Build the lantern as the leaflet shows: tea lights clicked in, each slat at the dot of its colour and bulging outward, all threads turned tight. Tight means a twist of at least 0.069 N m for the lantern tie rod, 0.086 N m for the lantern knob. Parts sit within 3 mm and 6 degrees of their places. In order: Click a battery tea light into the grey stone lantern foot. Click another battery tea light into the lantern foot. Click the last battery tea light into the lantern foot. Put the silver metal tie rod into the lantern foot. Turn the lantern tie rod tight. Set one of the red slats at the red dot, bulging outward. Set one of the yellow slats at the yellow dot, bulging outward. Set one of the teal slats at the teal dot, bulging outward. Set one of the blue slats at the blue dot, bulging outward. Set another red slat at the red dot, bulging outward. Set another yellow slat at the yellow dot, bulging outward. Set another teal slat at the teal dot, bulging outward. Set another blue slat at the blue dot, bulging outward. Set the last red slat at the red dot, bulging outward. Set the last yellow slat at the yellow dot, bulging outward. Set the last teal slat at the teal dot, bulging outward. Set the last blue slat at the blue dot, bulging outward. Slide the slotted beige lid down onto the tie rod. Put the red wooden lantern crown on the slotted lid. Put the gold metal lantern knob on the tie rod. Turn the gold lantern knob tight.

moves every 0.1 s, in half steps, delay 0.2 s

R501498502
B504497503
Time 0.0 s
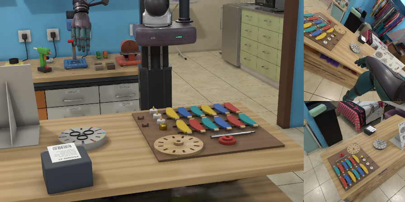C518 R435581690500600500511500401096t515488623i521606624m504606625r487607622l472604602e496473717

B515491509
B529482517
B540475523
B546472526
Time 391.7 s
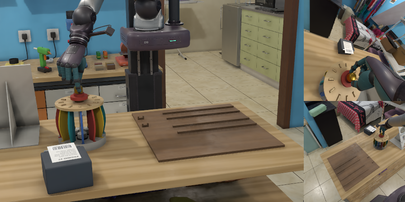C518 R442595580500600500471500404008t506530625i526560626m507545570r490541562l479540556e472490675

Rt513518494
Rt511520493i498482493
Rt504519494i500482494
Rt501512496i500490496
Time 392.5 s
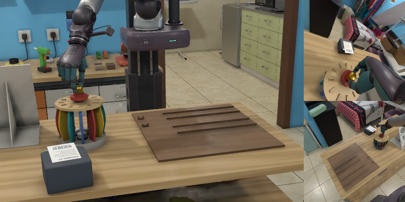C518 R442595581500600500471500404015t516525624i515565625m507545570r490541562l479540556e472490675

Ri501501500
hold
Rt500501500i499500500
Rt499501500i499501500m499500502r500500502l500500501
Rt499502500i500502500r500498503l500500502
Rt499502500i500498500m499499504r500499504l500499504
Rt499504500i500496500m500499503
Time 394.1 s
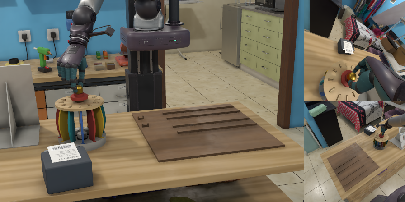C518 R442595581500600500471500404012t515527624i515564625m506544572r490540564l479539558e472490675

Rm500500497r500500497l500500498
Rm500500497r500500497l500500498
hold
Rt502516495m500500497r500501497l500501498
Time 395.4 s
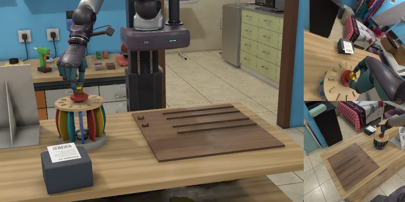C518 R442595581500600500470500404012t515527624i515564625m507545563r490542556l478542551e472490675

Rt501514496i502487496m500500501r500499501l500500501
Rt500499500i500501500m500500502r500499502
Rt500495500i501505500m500500503r500499503l500499502
Rt495497500i505504500l501499502
Rt489501500i511500500m500500502r500499502
Rt485506500i514495500m500500502l501500502
Rt487507500i512493500r500500502
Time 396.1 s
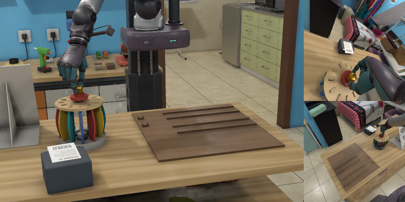C518 R443595580500600500471500404018t510524624i521568625m507545566r490541559l479541554e472490675

Rt496509500i504491499m500500502
Rt507513499i496486497l500500501
Rt513517498i491483495
Rt515511499
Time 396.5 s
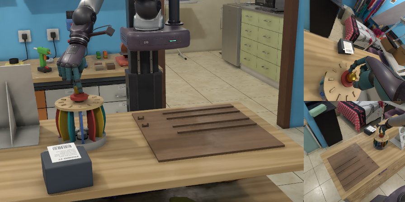C518 R443595580500600500471500404003t500533624i530558625m507545568r490541561l479541555e472490675

Ri492487495r500500501
Rt514511498m500500501
Rt513513496i492486493
Rt513515495
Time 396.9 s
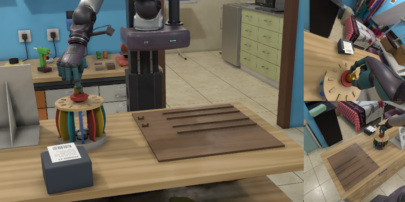C518 R442595580500600500471500404006t505531625i527559626m507545568r490541562l478541556e472490675

Rt513516494i494485493l500500501
Rt512517494i495484494
Rt511518494
hold
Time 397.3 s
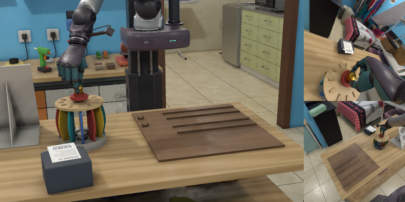C518 R442595580500600500471500404010t511528625i522562625m507545569r490541562l478541556e472490675

Rt501500499i497501499
Rt499497499i498504499
Rt499495499i499506499
Rt497497500i503504500
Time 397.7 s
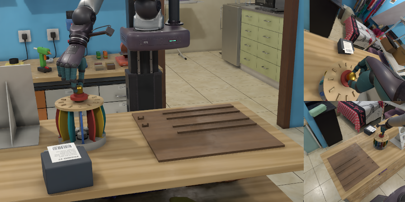C518 R442595581500600500471500404013t516526625i516564625m507545569r490541562l478541557e471490675

Rt491500500i509501501
Rt485505500i513496500
Rt485508500i513492500
Rt493509500i507491500
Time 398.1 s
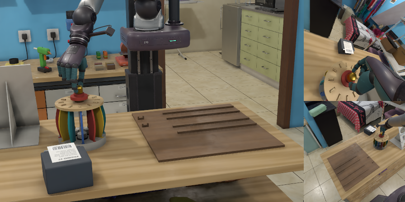C518 R443595580500600500471500404017t506524624i524567625m507545569r490541562l478541557e472490675

Rt503512499i498488498
Rt512516498i492484495
Rt513516497i491484494
Rt515510499i493487495
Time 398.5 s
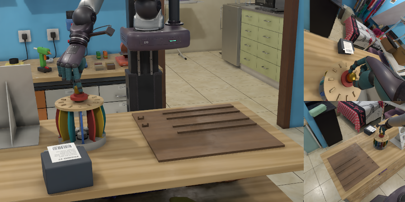C518 R443595580500600500471500404002t501534624i529558625m507545569r490541562l478541557e472490675

Ri493487495
Rt515511497i493487494
Rt514513496
Rt513515495i493486493
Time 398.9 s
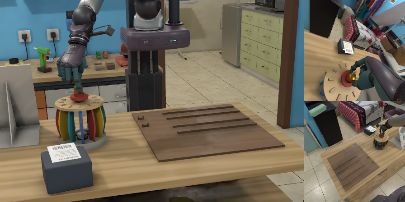C518 R442595580500600500471500404006t505531625i526559626m507545569r490541562l478541557e472490675

Rt512516494
Rt512518494
Ri498483494
Rt509519494
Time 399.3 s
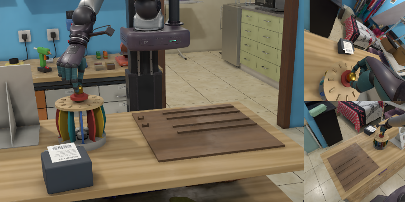C518 R442595580500600500471500404011t511528625i520562625m507545569r490541562l478541557e472490675

Rt502498499i497503500
Rt500495499i498505500
Rt498496500i500505500
Rt493498500i506503500
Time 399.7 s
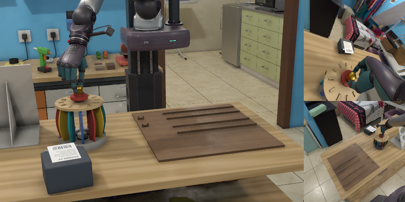C518 R442595581500600500471500404014t515526624i516564625m507545569r490541562l478541557e472490675

Rt487503500i512498500
Rt485507500i514494500
Rt489509500i510492500
Rt499510500i502490499
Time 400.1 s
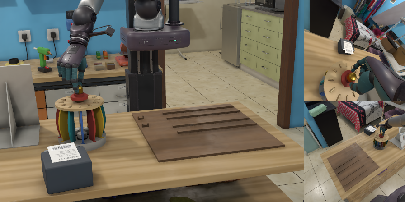C518 R443595580500600500471500404015t503526624i527565625m507545569r490541562l478541557e472490675

Rt509514498i495486496
Rt514517497i491483494
Rt515510499i492487495
Rt514510499
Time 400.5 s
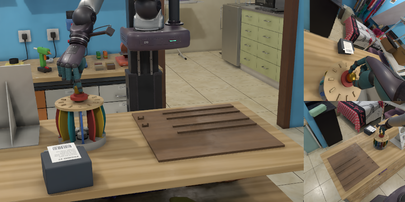C518 R442595580500600500471500404002t501534624i530558625m507545569r490541562l478541557e472490675

Rt514511498
Rt514513496i493486494
Rt514514495i493486493
Rt514515495i493485493
